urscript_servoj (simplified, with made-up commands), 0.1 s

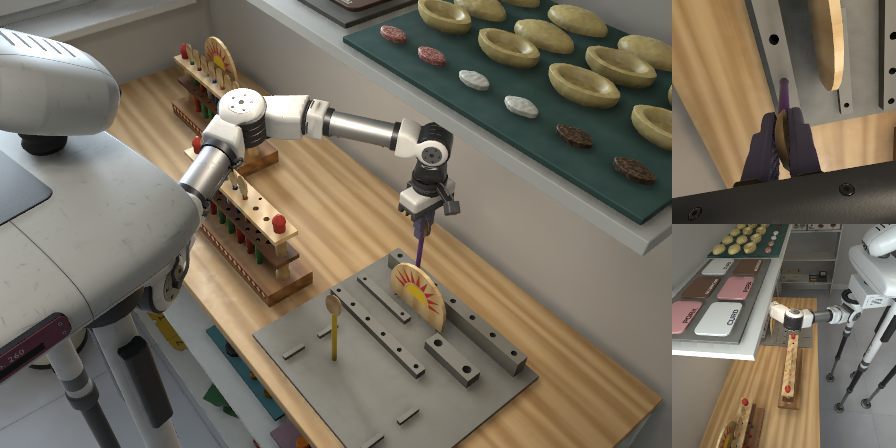R joints -24 103 95 88 76 85 -142, 766 -199 175, -1 0 -100, -98 20 0, 9. Torso joints 677. Base. Camera -81 -675 1101, 55 47 -69, 65 -76 0
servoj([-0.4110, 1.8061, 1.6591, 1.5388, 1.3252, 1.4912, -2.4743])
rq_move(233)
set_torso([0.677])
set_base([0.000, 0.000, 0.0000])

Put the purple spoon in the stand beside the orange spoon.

servoj([-0.4108, 1.8399, 1.6291, 1.5225, 1.2927, 1.5262, -2.4646])
rq_move(254)
